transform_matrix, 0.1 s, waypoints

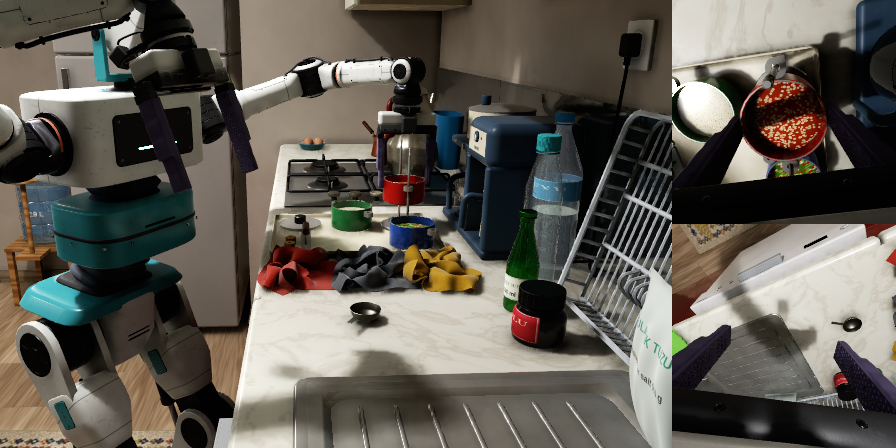R 508 -240 270, 38 0 -93, 0 100 0, 128. L 479 457 116, 0 -1 -100, 83 55 0, 101. Base. Camera 1061 -867 446, -48 83 -29, 86 50 0
right matrix: -0.927 -0.004 0.375 0.508 -0.004 1.000 0.000 -0.240 -0.375 -0.001 -0.927 0.270; gripper: 0.128
left matrix: -0.554 0.832 0.003 0.479 0.832 0.554 -0.008 0.457 -0.008 -0.003 -1.000 0.116; gripper: 0.101
base: 0.000 0.000 0.000

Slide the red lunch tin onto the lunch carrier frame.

right matrix: -0.930 -0.003 0.366 0.508 -0.003 1.000 0.001 -0.240 -0.366 0.000 -0.930 0.270
left matrix: -0.553 0.833 0.005 0.478 0.833 0.553 -0.005 0.458 -0.007 0.001 -1.000 0.110; gripper: 0.091
base: -0.001 0.000 0.000
